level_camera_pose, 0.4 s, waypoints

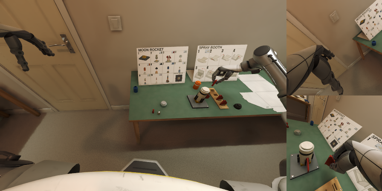R 514 449 516, -17 98 -7, -70 -7 71, 0, tips 17 42 134, 25 59 135, 8 58 136, -11 46 60. L -442 209 379, 0 100 0, -9 0 -100, 104, tips 9 10 133, 25 -112 135, 7 -113 135, -11 -113 131. Base. Camera 592, 0 76 65, 100 0 0
R629612379483598493430493571000t500500500i500500500m500500500r500500500 L390552345500600500491500400104t500500500i500500500m500500500r500500500 B500500500

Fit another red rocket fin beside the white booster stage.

R613613381488598485404493527000t502516494i498494498m499490495
